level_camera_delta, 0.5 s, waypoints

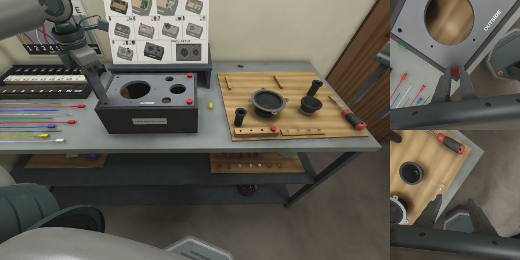R 504 343 375, 0 100 0, 44 0 -90, 62. L -303 363 446, 0 100 0, 72 0 -70, 18. Base. Camera 1323, 0 77 64, 100 0 0

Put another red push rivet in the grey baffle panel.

R500500500500500500500 L499507500500500500482 B500500500
